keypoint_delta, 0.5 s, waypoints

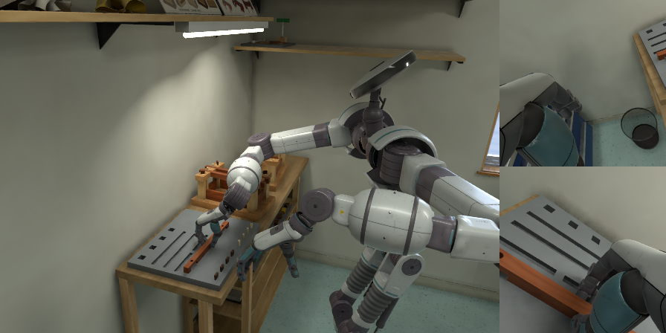R -151 869 1334, 0 100 0, -94 0 34, 16, tips 21 40 153, 30 76 154, 6 76 154. L 69 654 863, 0 100 0, 100 0 2, 119, tips 22 14 152, 30 -130 154, 6 -130 154. Base. Camera 920, 1 37 93, 100 -2 0

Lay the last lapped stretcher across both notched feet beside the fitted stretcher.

R500470500486501505513501495t502523492i499484495m501491497 L500500500
